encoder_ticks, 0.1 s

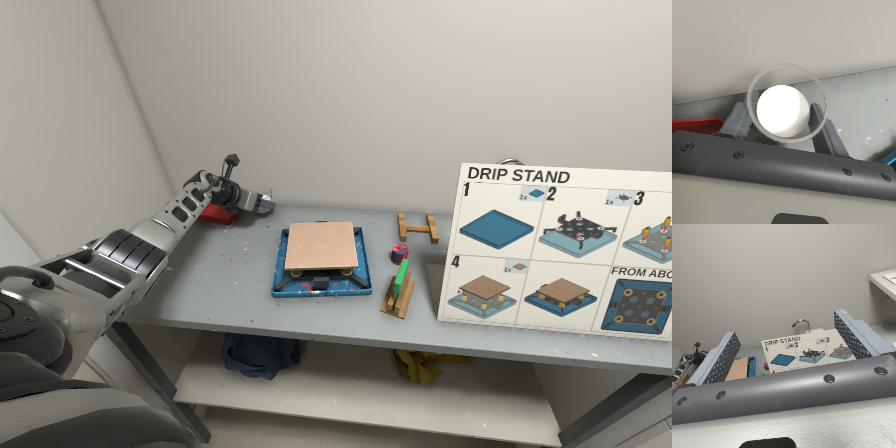R joints 102 61 -37 123 -97 76 39, 397 -179 585, 86 48 -19, 49 -87 0, 110. L joints 36 46 -4 39 -105 43 -48, 583 605 37, 78 3 -62, 4 -100 1, 58. Torso joints 464. Base. Head 33 38. Camera 113 47 500, 66 43 -61, 55 -84 0
3206,2737,1631,3451,942,2917,2495,110,2454,2575,2000,2487,856,2534,1503,58,464,0,0,2048,2424,2479

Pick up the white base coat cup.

3206,2738,1631,3451,942,2917,2495,110,2445,2594,1994,2527,846,2547,1547,55,464,0,0,2048,2423,2477
